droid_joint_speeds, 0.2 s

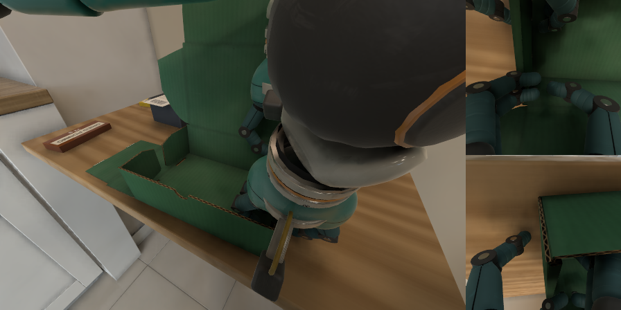R joints 87 31 -92 122 50 -85 38, 354 -15 20, 36 0 -93, 21 97 8, 37, tips 0 -26 146, 12 32 145, -12 25 145. L joints 80 30 -66 96 72 -91 -24, 434 -3 71, 5 -3 -100, 24 97 -2, 7, tips 0 13 130, 12 -11 131, -12 -12 132. Torso joints 472. Base. Head 12 35. Camera 191 18 241, 80 17 -57, 21 -98 0

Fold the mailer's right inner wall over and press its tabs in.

[0.00, 0.00, 0.00, 0.00, 0.00, 0.00, 0.00, 0.73, 0.000, 0.000, 0.000, 0.000, -0.053, 0.005, 0.000, 0.000, 0.000, 0.00, 0.00, 0.00, 0.00, 0.00, 0.00, 0.00, 0.92, 0.000, 0.000, 0.000, 0.000, 0.000, 0.000, 0.000, -0.001, -0.005, 0.000, 0.000, 0.000, 0.00, 0.00, 0.00]
